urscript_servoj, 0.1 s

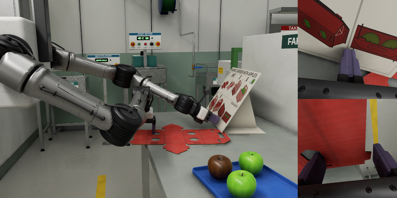R joints 56 3 -75 88 57 -84 -3, 458 132 867, 3 26 -96, -99 17 1, 89. L joints 75 16 -103 49 15 -31 -90, 810 155 890, 89 -2 -45, -2 -100 0, 0. Torso joints 343. Base. Camera 336 -967 1209, 14 97 -18, 99 -14 -2
servoj([0.9802, 0.0498, -1.3073, 1.5279, 0.9904, -1.4724, -0.0523]) # right
rq_move(13) # right
servoj([1.3007, 0.2725, -1.7994, 0.8539, 0.2554, -0.5412, -1.5760]) # left
rq_move(255) # left
set_torso([0.343])
set_base([0.000, 0.000, 0.0000])

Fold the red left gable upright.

servoj([0.9750, 0.0505, -1.3065, 1.5188, 0.9956, -1.4623, -0.0671]) # right
rq_move(38) # right
servoj([1.2988, 0.2823, -1.7967, 0.8607, 0.2533, -0.5557, -1.5699]) # left
set_base([0.000, 0.000, 0.0002])
